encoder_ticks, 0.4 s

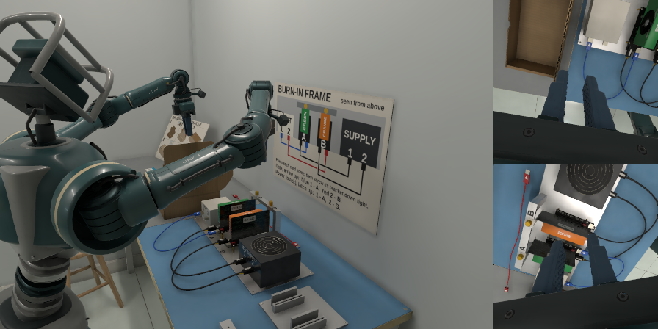R joints 108 22 -88 58 -80 107 114, 565 -163 349, -1 -1 -100, -97 -26 1, 26. L joints 106 28 -80 53 -89 106 6, 599 241 368, 10 -5 -99, -34 -94 1, 19. Torso joints 421. Base. Camera -211 -845 669, 69 66 -31, 69 -72 0
3279,2293,1049,2712,1137,3265,3340,26,3258,2364,1135,2647,1036,3254,2119,19,421,0,0,2048

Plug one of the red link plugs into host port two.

3280,2292,1049,2711,1137,3266,3341,26,3258,2364,1135,2647,1036,3254,2118,19,421,29,52,2049
